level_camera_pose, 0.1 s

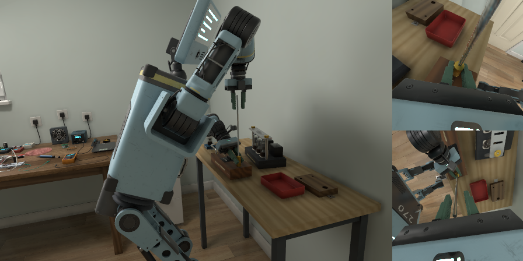R 179 167 1122, -1 100 0, 98 1 19, 30. L 175 423 1122, 42 61 -68, -85 0 -53, 19. Base. Camera 506, -1 23 97, 100 6 0
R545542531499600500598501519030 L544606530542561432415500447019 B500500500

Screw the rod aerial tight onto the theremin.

L544606530533561428409500459000
